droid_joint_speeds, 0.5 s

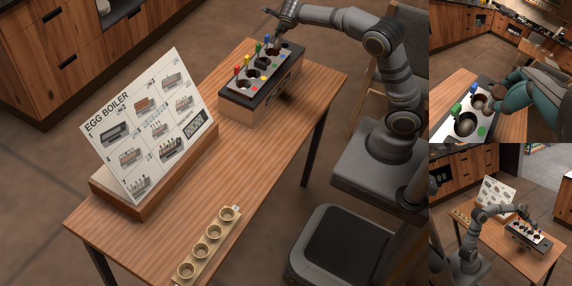R joints -13 23 -26 88 -32 51 107, 561 -168 261, 37 -2 -93, -5 -100 0, 22, tips 13 21 104, 17 55 106, 3 55 105. Torso joints 548. Base. Camera 50 1042 1180, 35 -54 -77, -84 -54 -1

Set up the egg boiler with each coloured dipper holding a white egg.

[0.43, 0.54, -0.02, -0.54, 0.26, 0.00, -0.09, 0.92, 0.000, 0.000, 0.000, 0.000, 0.000, 0.000, 0.000, 0.000, 0.000, 0.000, 0.000, 0.000, 0.000]
